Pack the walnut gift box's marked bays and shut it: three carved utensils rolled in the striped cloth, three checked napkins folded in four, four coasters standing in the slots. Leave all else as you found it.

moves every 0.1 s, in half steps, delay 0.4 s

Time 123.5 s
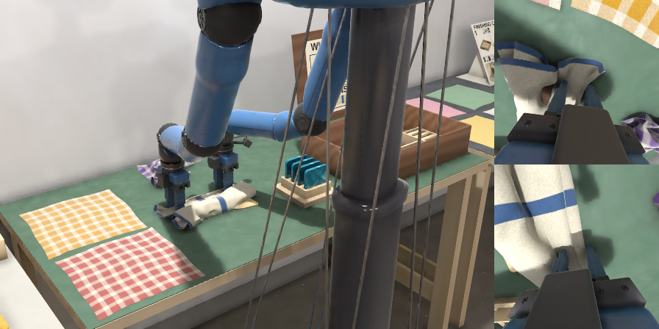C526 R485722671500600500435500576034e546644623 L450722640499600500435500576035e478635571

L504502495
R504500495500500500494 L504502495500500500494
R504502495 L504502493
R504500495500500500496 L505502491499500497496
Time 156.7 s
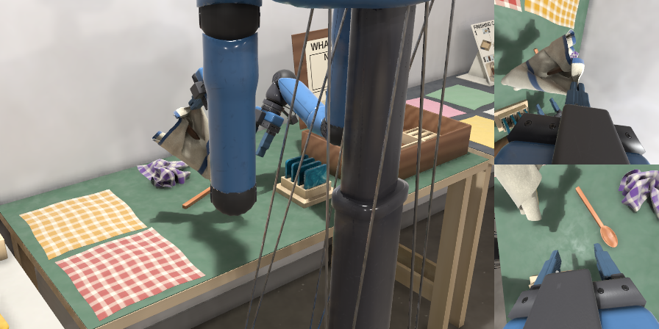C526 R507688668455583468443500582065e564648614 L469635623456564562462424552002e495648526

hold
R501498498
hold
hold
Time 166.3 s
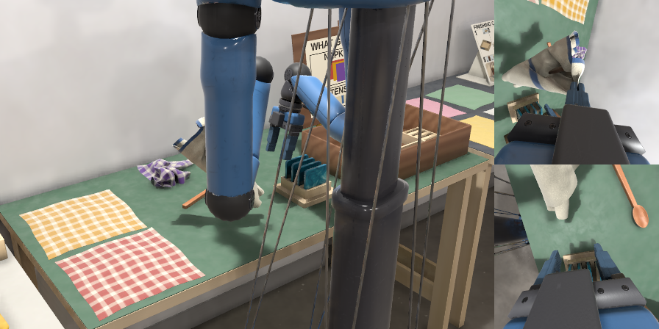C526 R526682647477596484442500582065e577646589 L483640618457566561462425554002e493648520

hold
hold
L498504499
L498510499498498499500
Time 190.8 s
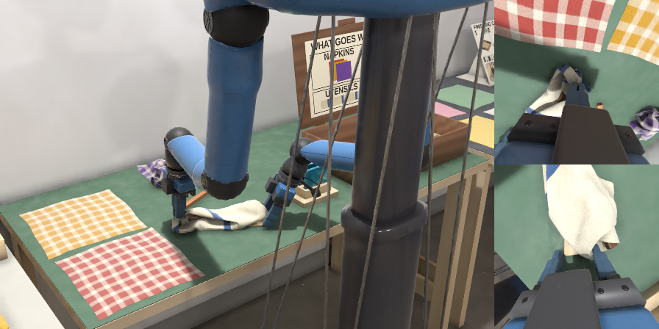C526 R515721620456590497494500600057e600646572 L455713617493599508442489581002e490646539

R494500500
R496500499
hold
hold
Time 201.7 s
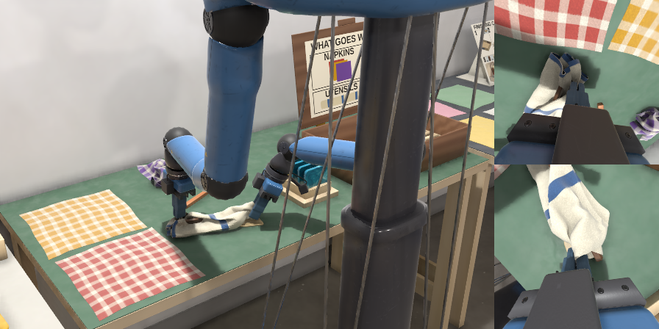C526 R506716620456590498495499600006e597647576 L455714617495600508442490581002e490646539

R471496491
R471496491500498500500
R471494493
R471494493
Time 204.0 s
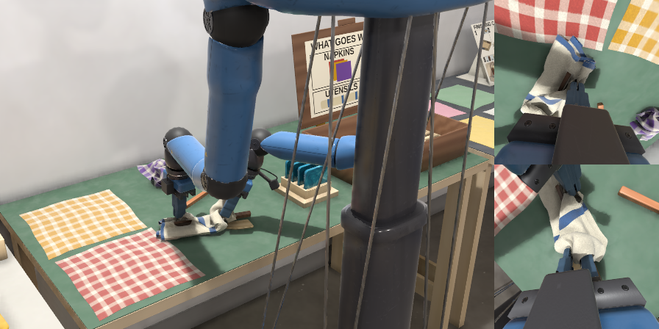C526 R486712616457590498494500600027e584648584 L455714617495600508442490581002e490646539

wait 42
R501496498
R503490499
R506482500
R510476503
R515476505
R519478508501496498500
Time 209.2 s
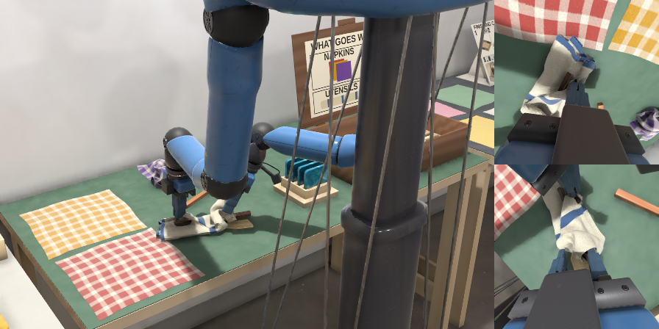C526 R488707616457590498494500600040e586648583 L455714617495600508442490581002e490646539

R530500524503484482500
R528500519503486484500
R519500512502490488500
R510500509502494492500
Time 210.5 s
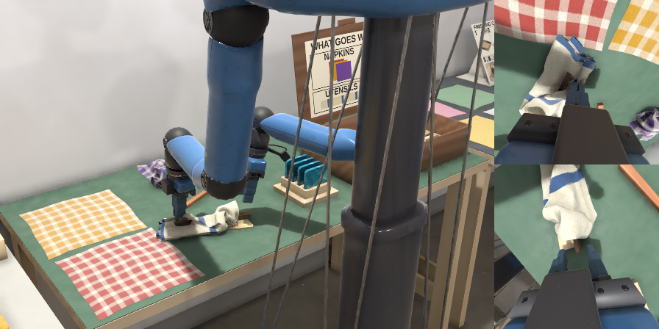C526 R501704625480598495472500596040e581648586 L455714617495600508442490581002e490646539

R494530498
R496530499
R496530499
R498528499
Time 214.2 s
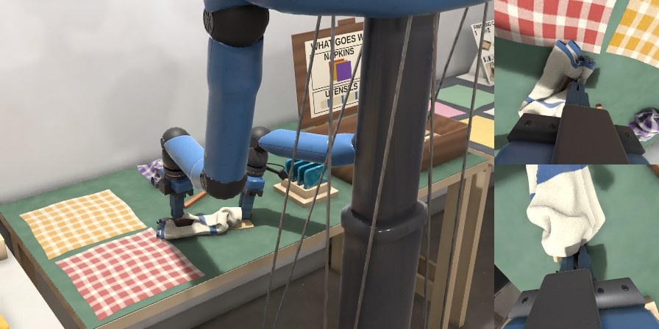C526 R500719624480598495472500596011e580648587 L453713616495600508442490581002e490646539

R511498504 L481498492
R511498504 L481496494
R511498504 L483496495
R513498504 L483496495
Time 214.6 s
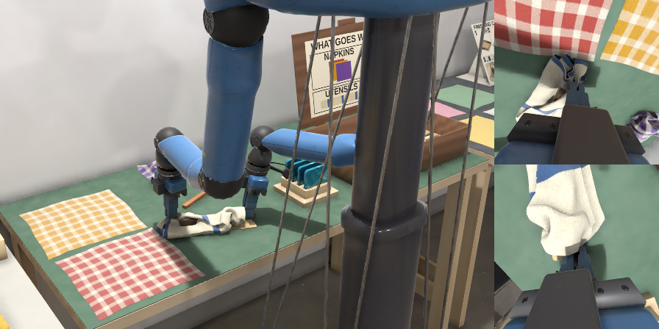C526 R503718625480598495472500596011e581648586 L449713615495600508442490581002e489646540

R513498504 L481496494
R513500504 L481496494
R513500504 L481496494
R512498502 L483498495499500502500
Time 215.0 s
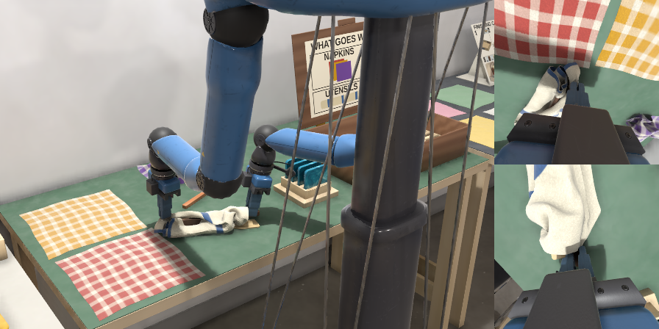C526 R505718626480598495472500596011e583648585 L445712614495600508442490581002e488646540

R510498501 L487498496
R508498502 L489498496
R506500502 L492498498
hold
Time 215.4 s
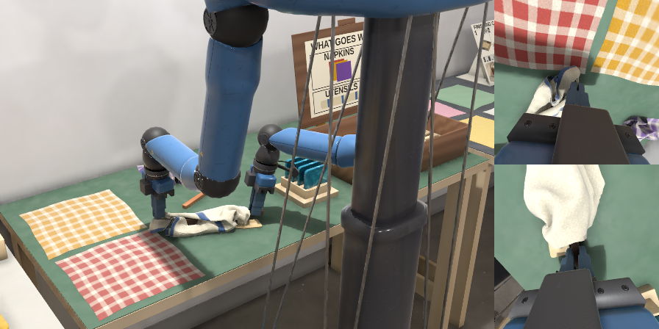C526 R508718627479598494472500596011e585648584 L441711612495600508442490581002e486645540

hold
hold
hold
hold
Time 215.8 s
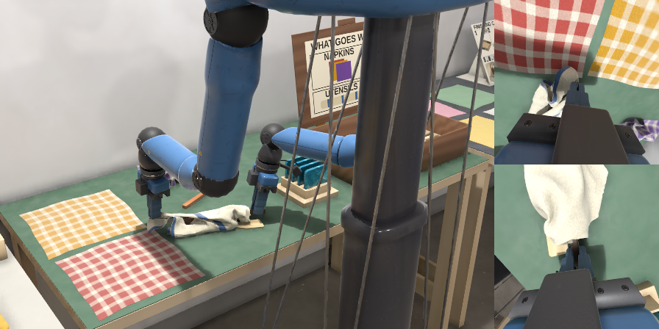C526 R509718627480598495472500596011e585648584 L439711612494600508442490581002e485645541

hold
hold
hold
hold
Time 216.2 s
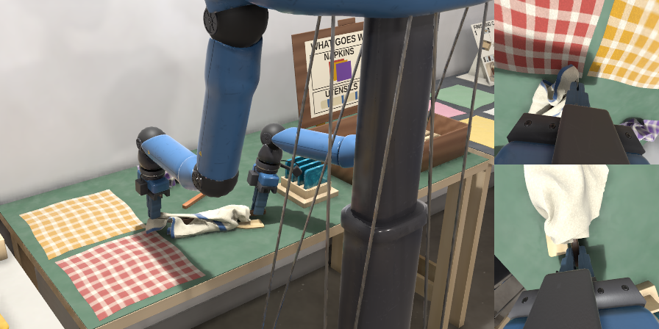C526 R510718627480598495472500596011e585648584 L439711612494600508442490581002e485645541

hold
L496498499
L494498498
L489498496
L483496495
L479494494
L477494493
L475496492
L475494492
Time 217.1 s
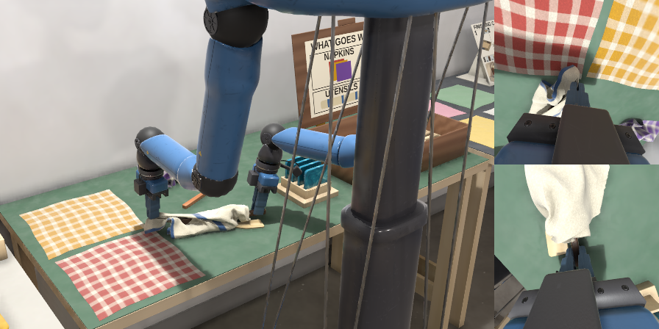C526 R510718627480598495472500596011e585648584 L437711611494600508442490581002e485645541

L477494493
L481496494
L487498496
L492498498
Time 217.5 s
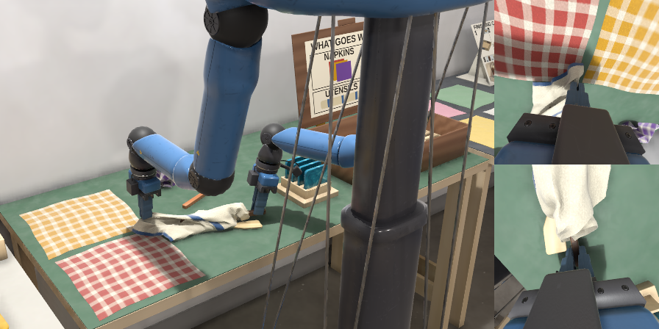C526 R510718627480598495472500596011e585648584 L432710610494600508442490581002e483645541

hold
hold
hold
L498500499
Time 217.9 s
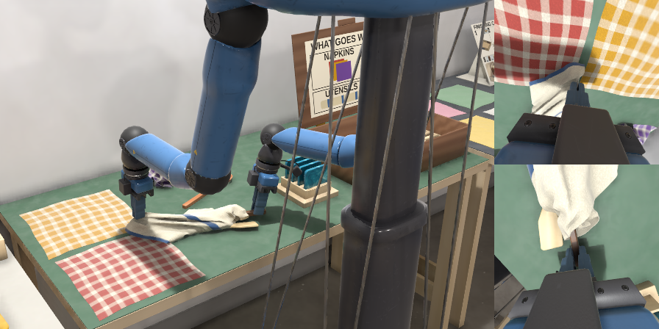C526 R510718627480598495472500596011e585648584 L428709609494600508442490581002e481644542

L494498498
L489496496
L483496495
L479496494
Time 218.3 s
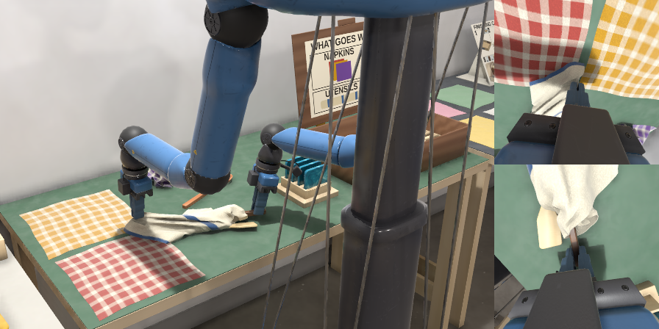C526 R510718627480598495472500596011e585648584 L428709609494600508442490581002e481644542

L475494492
L475494492
L477496493
L479496494
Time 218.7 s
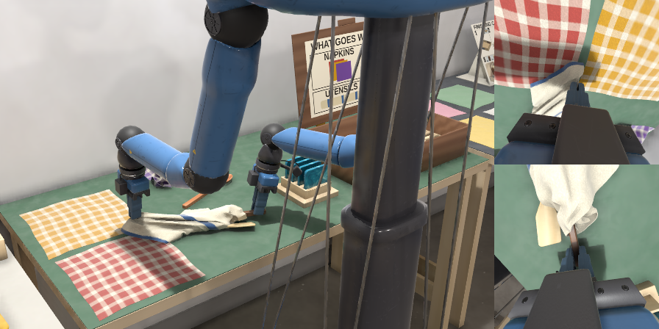C526 R510718627480598495472500596011e585648584 L426709608494600508442490581002e480644542

L481496494
L487496496
L492498498
L496498499
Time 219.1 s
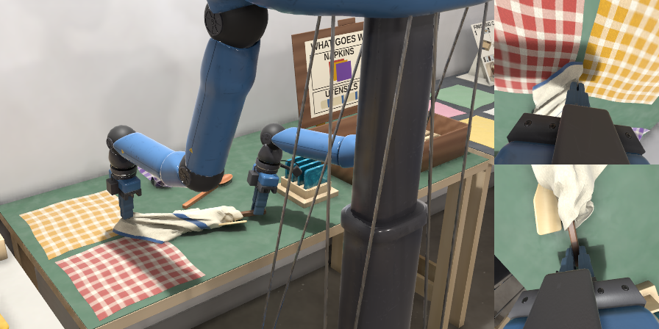C526 R510718627480598495472500596011e585648584 L420708606494600508442490581002e478643543

hold
hold
hold
hold
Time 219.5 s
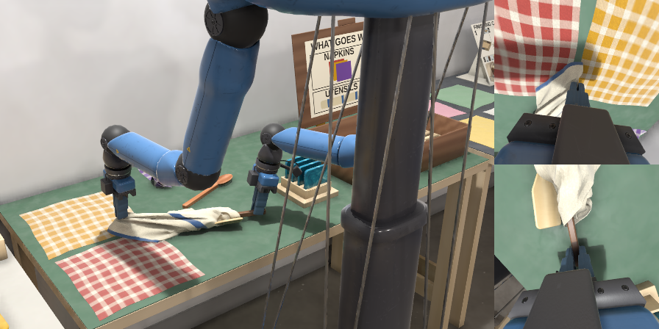C526 R510718627480598495472500596011e585648584 L417707606494600508442490581002e476642544

hold
hold
hold
hold
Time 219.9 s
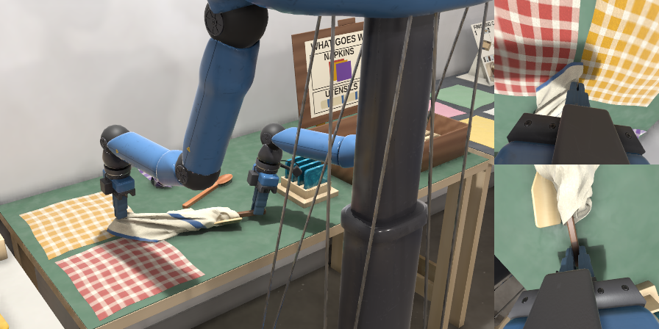C526 R510718627480598495472500596011e585648584 L417707606494600508442490581002e476642544

hold
hold
hold
hold
hold
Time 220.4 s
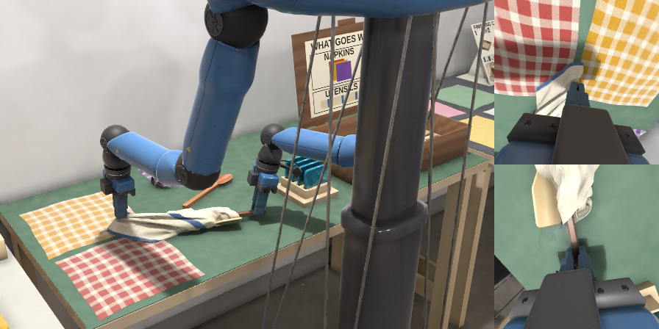C526 R510718627480598495472500596011e585648584 L417707606494600508442490581002e476642544

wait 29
L498496499
R502498501 L494490498502500501500
R504498501 L491482495503500503500
R506498502 L489476495503500503500
R508498500 L485470493505500504500
R508500500 L483464493506500506500
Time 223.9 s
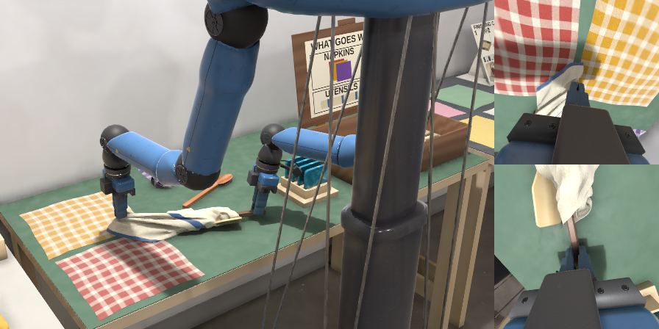C526 R510718627480598495472500596011e585648584 L417707605494599508442490581002e476642544

R508500502 L481462492506500506500
R510498503 L481464494505500506500
R510498501 L481464494505500506500
R510500501 L481462494506500506500
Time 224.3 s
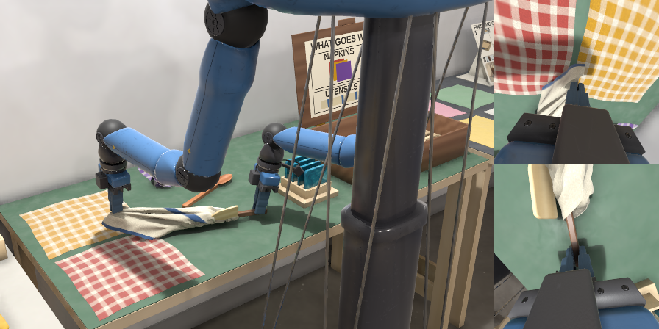C526 R511717628479598495472500596011e586648583 L414701604492599512442486580002e476643542

R512502502 L481460492506500506500
R512502502 L481460492506500506500
R512502502 L483458493508500509500
R512502502 L485458493510500509500
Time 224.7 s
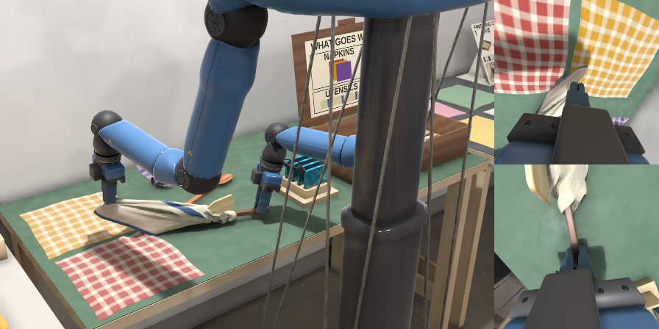C526 R512717628478597494473499596011e587648583 L411693603489598516443480580002e477643541

L487458496510500509500
R508502500 L487456496510500509500
L489456495512500510500
L490458493512500510500
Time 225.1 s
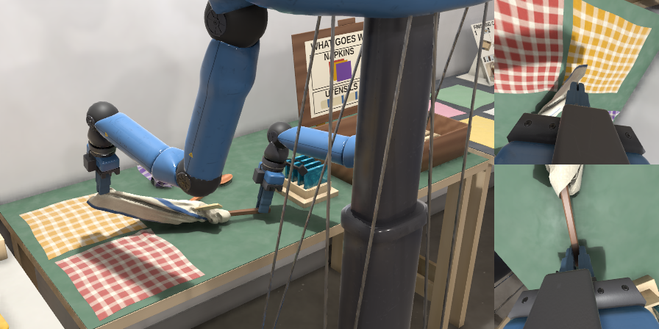C526 R513717629478597494472499596011e588648582 L408685601485596522444473579002e477644539

L491458495510500507500
L491458495510498507500
L493464496508500507500
L495470496508500507500
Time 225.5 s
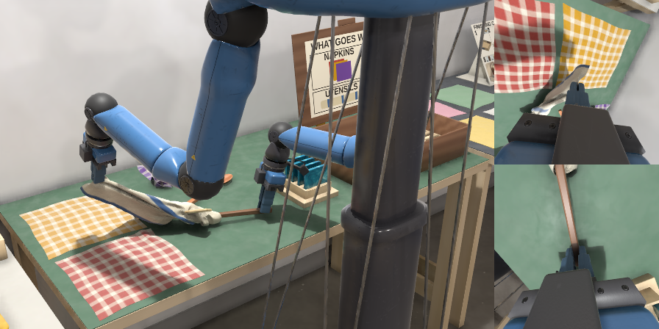C526 R514717629479598494472500596011e588648582 L406676600479593530447464576002e478645537

L497478497507500504500
L499486497
hold
hold
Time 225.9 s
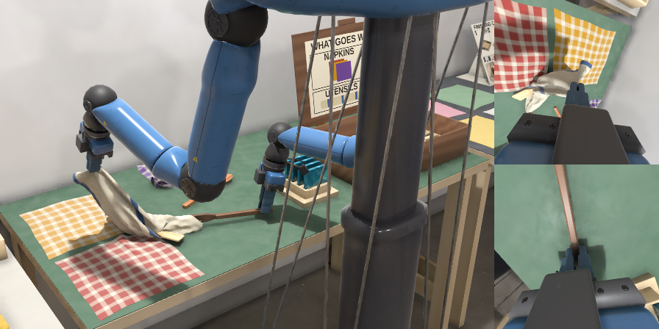C526 R515717629480598495472500596011e588648582 L404667599474590536449456573002e479645535

hold
hold
hold
L500498500
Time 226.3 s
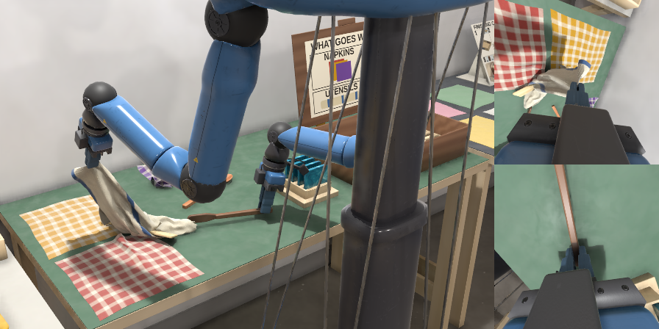C526 R514717629480598495472500596011e588648582 L404665599473588538449453572002e479645534

hold
hold
L500500500
hold
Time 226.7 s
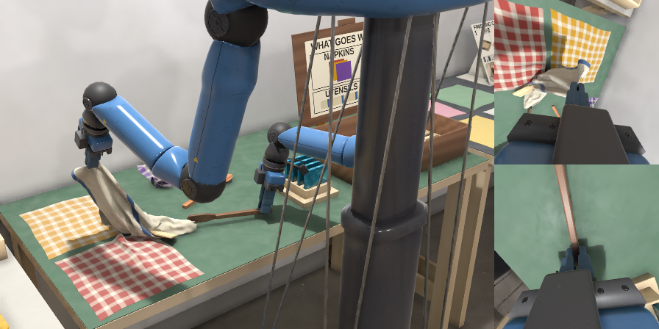C526 R514717629480598495472500596011e588648582 L404665599473588538449453572002e479645534

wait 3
R500492500500504500500
R500482500500510500500
R501468498500516500500
R501458498500522500500
R499456497500530500500
R499462497498534499500
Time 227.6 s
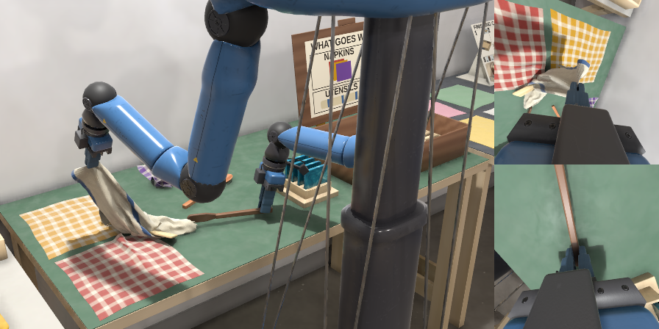C526 R514717629480598495473500596011e588648582 L403665599473588538449453572002e479645534

R499476497500534500500
R499488496499534502500
R500494494499534502500
R497494495500536500500
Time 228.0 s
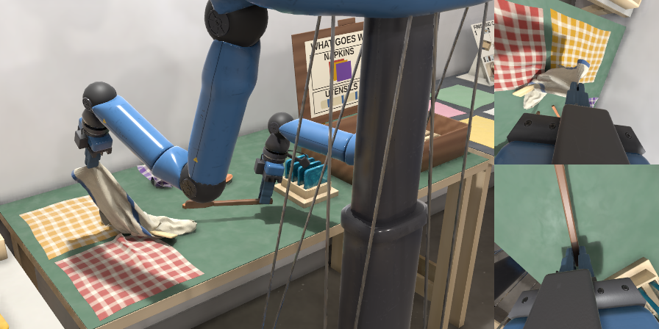C526 R514708628479598499490499600011e590648580 L403665599473588538449453572002e479645534

R498494493500536500500
R500494494500534500500
R500494494500534500500
R499494496500534500500
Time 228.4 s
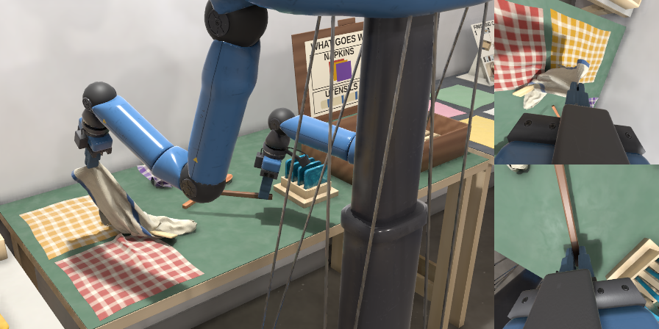C526 R514705628479598504517500599011e592648579 L403665599473589538449453572002e479645534

R500496494500534500500
R500496494500534500500
R496496492500534500500
R490496491500536500500
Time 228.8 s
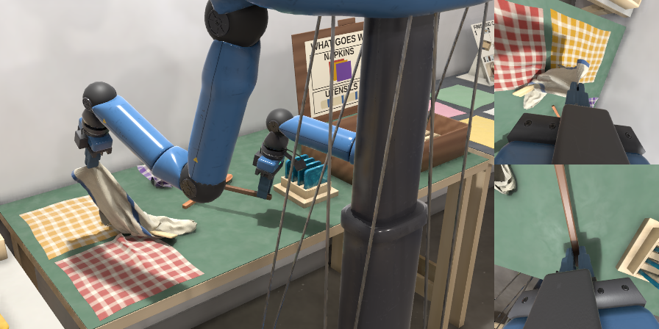C526 R514704626481598509543500590011e593648579 L403665599473588538449453572002e479645534

R485496487500536500500
R482498484499534502500
R478500483499534502500
R476500482500534500500
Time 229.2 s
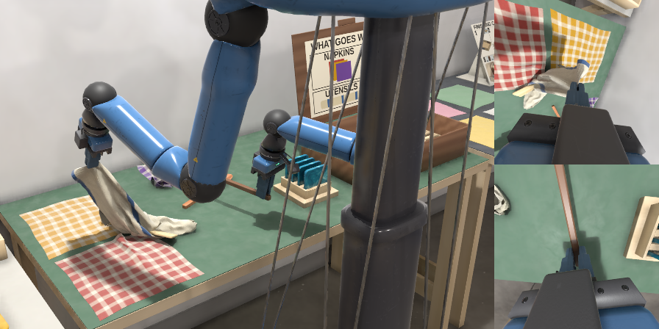C526 R513703625484598514565500576011e593648580 L403665599473588538449453572002e479645534

R477498480500536500500
R477498480500536500500
R478500483498534499500
R478500483500534500500
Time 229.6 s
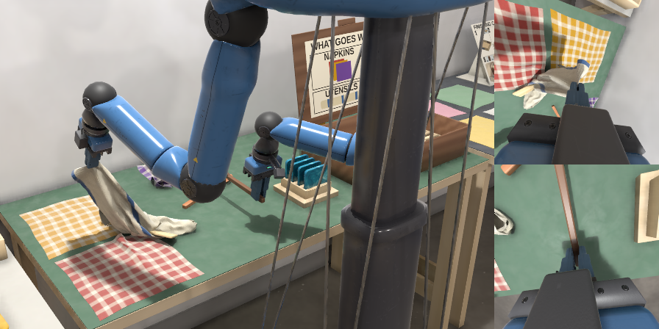C526 R509702622488598518583500555011e591648582 L403665599473589538449453572002e479645534

R477498480500534500500
R477498480499534502500
R478500483499536502500
R479500481500536500500
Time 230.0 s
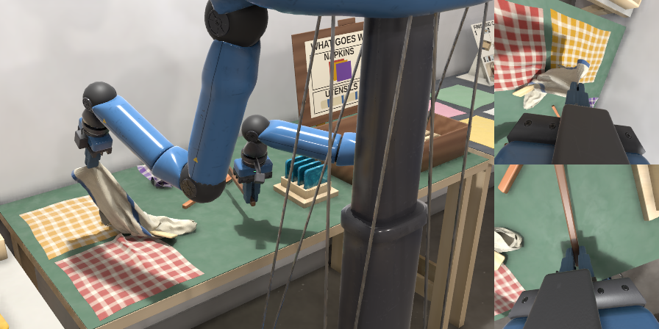C526 R504702618494598520595500531011e585648584 L403665599473588538449453572002e479645534

R477498480500534500500
R477500480500534500500
R477502480501534503500
R474502482503534505500
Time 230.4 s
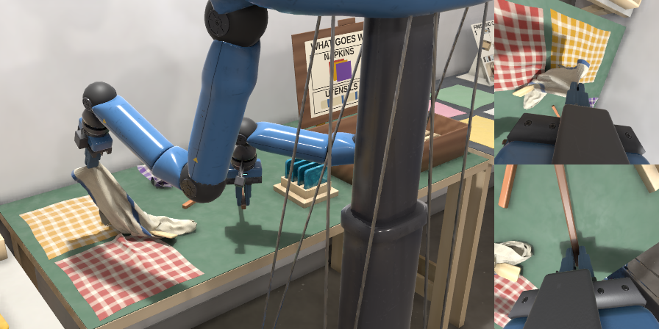C526 R499703614499598521600500504011e578648585 L403665599473588538449453572002e479645534

R474504482504534508500
R475506480505532510500
R475508480507532511500
R474506482507532511500
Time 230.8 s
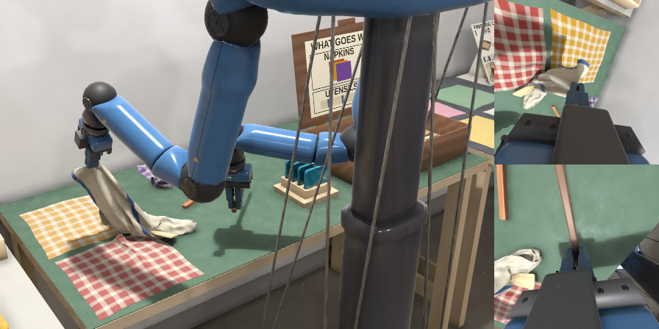C526 R494703609504598521597501477011e571647585 L403665599473589538449453572002e479645534

R474508482507532511500
R474508482507532513500
R474506482507532513500
R476506482507532511500
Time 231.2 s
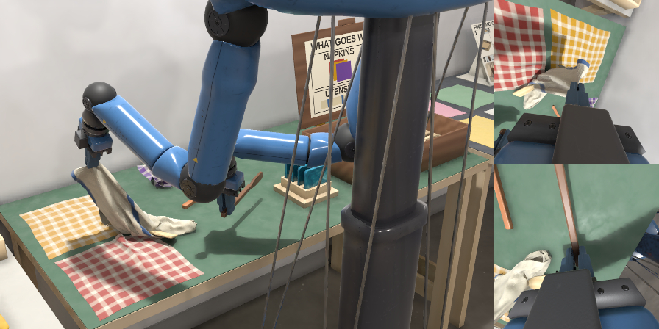C526 R488704605504597524588508453011e566646585 L403665599473589538449453572002e479645534

R476506482506530508500
R481506486504526508500
R486502490505516506500
R494502494503508503500
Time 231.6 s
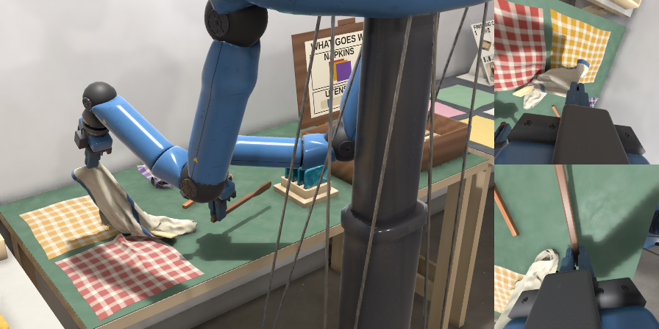C526 R483706601502596529573518434011e561645584 L403665599473589538449453572002e479645534

hold
hold
R500498500500500500500
hold
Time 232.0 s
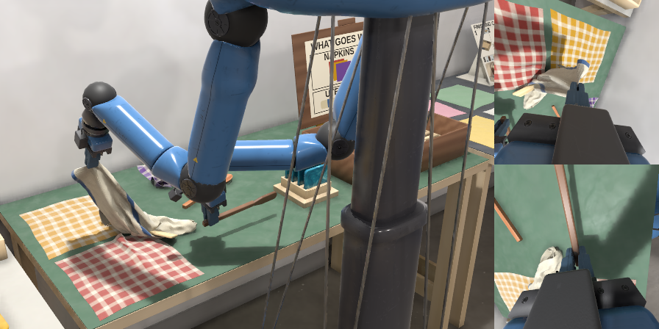C526 R478707598503595532558525422011e556643582 L403665599473589538449453572002e479645534

hold
R502500501499500497500
R503502499495500496500
R504504499492500493500
R506506500486500490500
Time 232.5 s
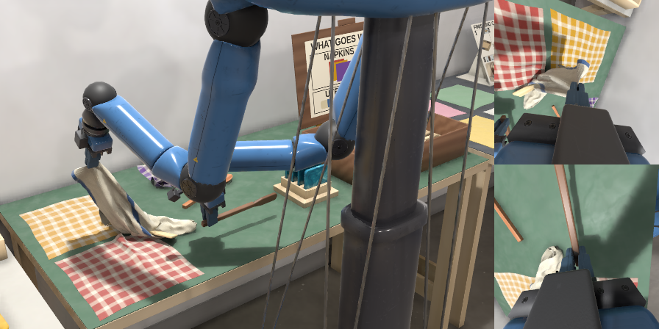C526 R478707598502595532556526422011e556643582 L403665599473588538449453572002e479645534

R508506500483500488500
R507508498481500488500
R507508498481500486500
R509508499481500486500
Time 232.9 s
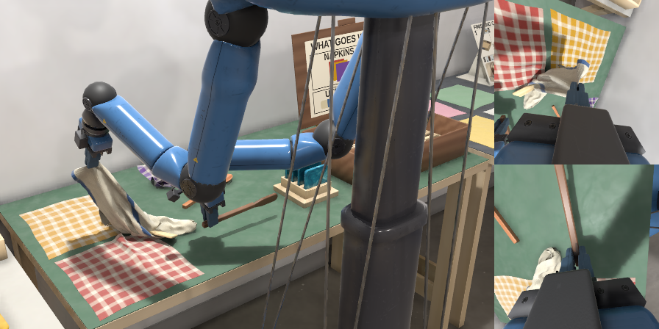C526 R478708598506596528557519420011e555642582 L403665599473588538449453572002e479645534

R508506500481500486500
R509508499481500486500
R507508498481500486500
R509510499481500486500
